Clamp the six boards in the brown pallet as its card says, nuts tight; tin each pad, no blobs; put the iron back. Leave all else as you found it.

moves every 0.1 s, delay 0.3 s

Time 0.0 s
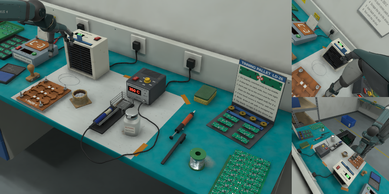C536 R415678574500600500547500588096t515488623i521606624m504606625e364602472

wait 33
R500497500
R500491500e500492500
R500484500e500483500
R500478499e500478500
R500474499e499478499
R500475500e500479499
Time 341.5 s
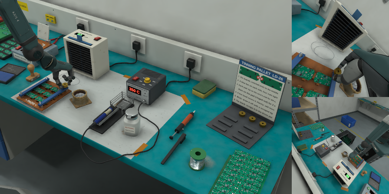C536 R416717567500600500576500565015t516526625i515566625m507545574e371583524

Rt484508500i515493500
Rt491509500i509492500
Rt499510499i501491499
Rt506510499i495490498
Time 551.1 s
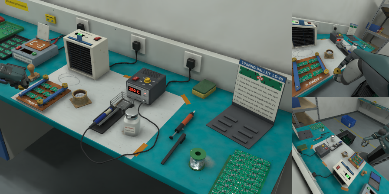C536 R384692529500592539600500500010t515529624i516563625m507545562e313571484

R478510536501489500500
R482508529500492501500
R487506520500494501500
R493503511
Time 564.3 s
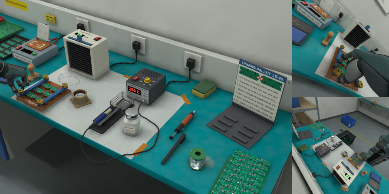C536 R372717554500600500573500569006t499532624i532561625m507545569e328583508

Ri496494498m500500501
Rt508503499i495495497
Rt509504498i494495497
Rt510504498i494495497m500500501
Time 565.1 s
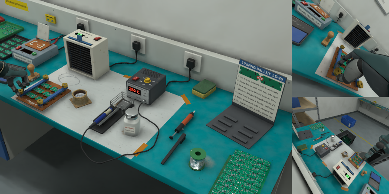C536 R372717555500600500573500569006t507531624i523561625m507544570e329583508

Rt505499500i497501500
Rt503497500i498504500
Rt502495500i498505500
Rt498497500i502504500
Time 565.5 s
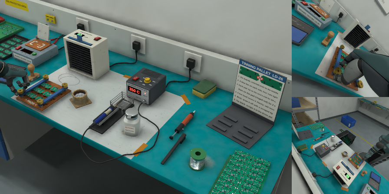C536 R372717554500600500573500569010t514529624i516563625m507545571e329583508

Rt491499500i508501500
Rt486504500i514496500
Rt485508500i514493500
Rt491509499i508492499
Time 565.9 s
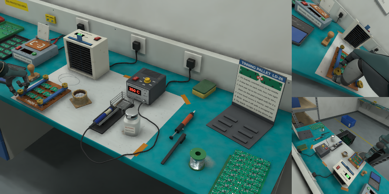C536 R372717554500600500573500569016t513525624i518567625m507545571e328583508

Rt500509500i501491499
Rt506510499i495490498
Rt508509499i494491498
Rt507505499i495494498
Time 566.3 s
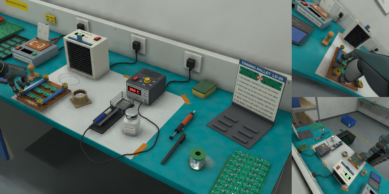C536 R372717554500600500573500569004t500533624i531559625m507545571e328583508

Rt508504500i496495498
Rt509504499i495495497
Rt510504499i494495498
Rt511504498i494495497
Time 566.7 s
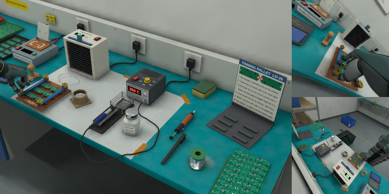C536 R372717555500600500573500569001t503535624i527558625m507545571e328583508

Rt511505498i493494497
Rt511507497i494493497
Rt510508498i495493498
hold
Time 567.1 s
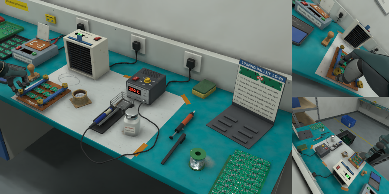C536 R372717555500600500573500569008t508530624i521561625m507545571e328583508

R500499500t504499500i498502500
Rt503496500i499505500
Rt501496500i500505500
Rt495498500i506503500
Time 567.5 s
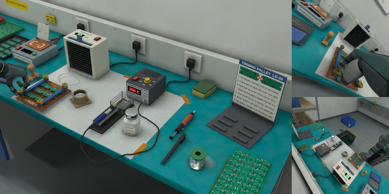C536 R372717554500600500573500569011t514528625i515563625m507545571e328583508

Rt487502500i512498500
Rt484507500i515494500
Rt488509500i511492500
Rt496509499i504492499
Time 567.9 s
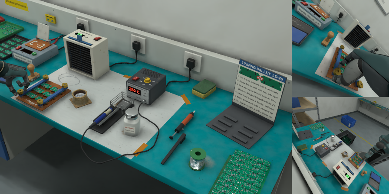C536 R372717555500600500573500569016t511525625i521567625m507545571e328583508

Rt504510499i497491498
Rt508510499i494490498
Rt509505500i495493498
Ri495494498
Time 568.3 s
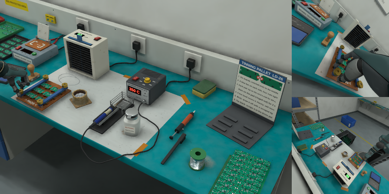C536 R372717555500600500573500569002t500535624i530558625m507545571e328583508

Rt509504499i495494497
Rt510504498i494495497
Rt511505498i494495497
Rt512505498i494494497
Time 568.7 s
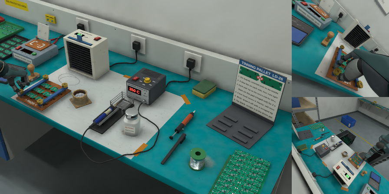C536 R372717555500600500573500569003t503534624i527558625m507545571e328583508

Rt512506498i494493497
Rt511508498i494492498
Rt509509498
Rt504499500i497501500
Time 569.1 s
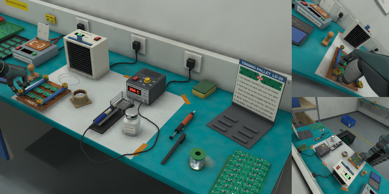C536 R372717555500600500573500569009t509530624i520562625m507545571e328583508

Rt503496500i499504500
Rt502495500i500505500
Rt497497500i503504500
Rt490500500i510500500
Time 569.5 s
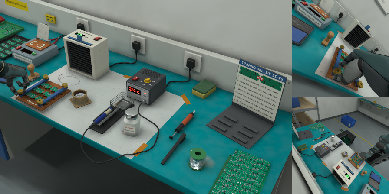C536 R372717555500600500573500569012t515527624i515564625m507545571e328583508

Rt484505500i514495500
Rt485508500i513492500
Rt493509499i507492499
Rt501510499i499491498
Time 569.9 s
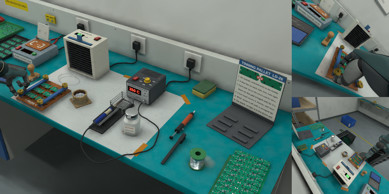C536 R372717555500600500573500569015t507525625i524566626m507545571e328583508

Rt508510499i495490498
Rt509506500i495493498
Ri496494498
Rt508504500i495495498
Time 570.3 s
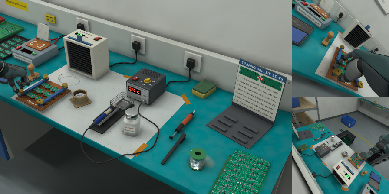C536 R372717555500600500573500569000t502536624i529557625m507545571e328583508

Rt509504499i495495498
Rt510504498i494496497
Rt511505498i494495497
Rt511506498i493495497
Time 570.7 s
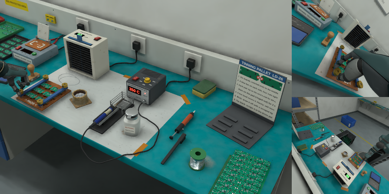C536 R372717555500600500573500569003t504534624i526558625m507545571e328583508

Rt511507498i494494498
Rt510508498i495493498
Rt506499500i497501500
Rt504497500i498503500
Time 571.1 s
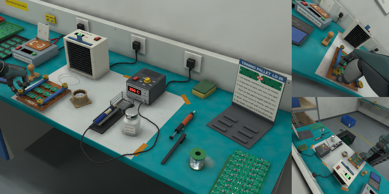C536 R372717555500600500573500569009t511530624i519562625m507545571e328583508

Rt502496500i499505500
Rt499497500i501504500
Rt492499500i507502500
Rt486503500i513497500
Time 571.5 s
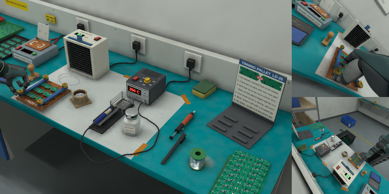C536 R372717555500600500573500569014t516526625i515565625m507545571e328583508

Rt484507500i514493500
Rt490508499i510492499
Rt498509499i502492499
Rt505510499i496491498
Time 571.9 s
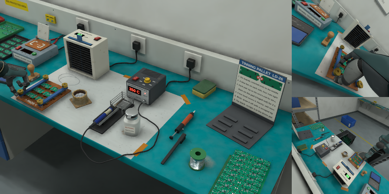C536 R372717555500600500573500569012t504527625i527564625m507545571e328583508

Rt508510499i494490498
Rt508505500i495494499
hold
Rt509504499i495495497
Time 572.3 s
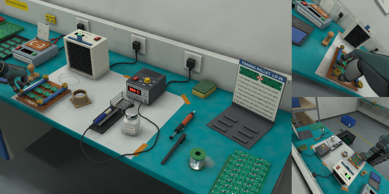C536 R372717555500600500573500569000t502535624i529557625m507545571e328583508

Rt509504498i494495497
Rt511504498i494495497
Rt511505498i493495497
Rt512507498i494494497
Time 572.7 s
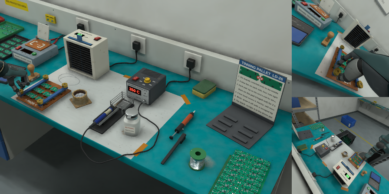C536 R372717555500600500573500569004t504533624i526559625m507545571e328583508

Rt511508498i495493498
hold
Rt505499500i498502500
Rt503496500i498505500
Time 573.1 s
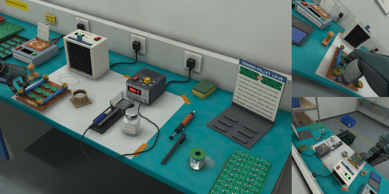C536 R372717555500600500573500569010t512529624i517562625m507545571e328583508

Ri499505500
Rt496498500i504503500
Rt489501500i511499500
Rt484506500i515494500
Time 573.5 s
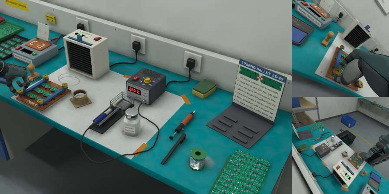C536 R372717555500600500573500569015t516525624i515566625m507545571e328583508

Rt486508500i513493500
Rt494509499i505492499
Rt503510499i498491498
Rt508510499i494490498
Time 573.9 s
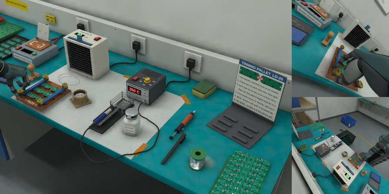C536 R372717555500600500573500569010t501529625i530563625m507545571e328583508

Rt509506500
Ri495494498
Rt508504499
Rt509504499i494495497
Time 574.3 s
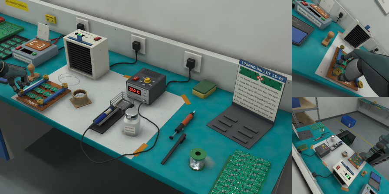C536 R372717555500600500573500569001t502535624i529557625m507545571e328583508

Rt511505498i494495497
Rt512505498i493495497
Rt512506498i494494497
Rt511507498i494493498
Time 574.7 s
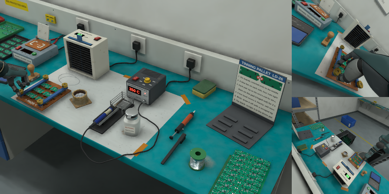C536 R372717555500600500573500569005t504532624i524560625m507545571e328583508

Rt510509498
Rt505500500i497501500
Rt503497500i499503500
Rt502495500i499505500
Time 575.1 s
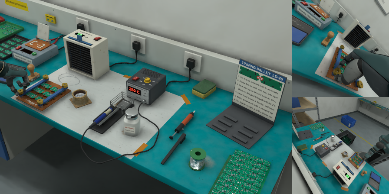C536 R372717555500600500573500569010t513529624i516563625m507545571e328583508

Rt499496500i502504500
Rt491499500i508501500
Rt486504500i514496500
Rt484508500i514492500
